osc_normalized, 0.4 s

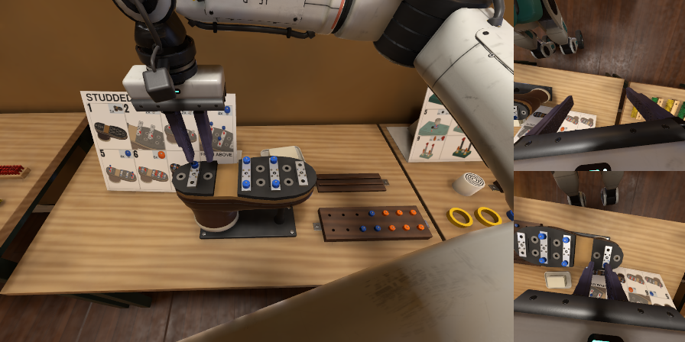R 448 -4 995, 1 0 -100, 29 96 0, 26. L 365 381 1088, 0 0 -100, 0 100 0, 128. Base. Head -18 52. Camera 141 -23 1306, 59 -19 -79, -31 -95 0

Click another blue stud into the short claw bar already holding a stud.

[-0.238, -0.515, 0.076, 0.000, 0.000, 0.000, 0.59, 0.000, 0.000, 0.000, 0.000, 0.000, 0.000, -1.00, 0.000, 0.000, 0.000, 0.000, 0.000]
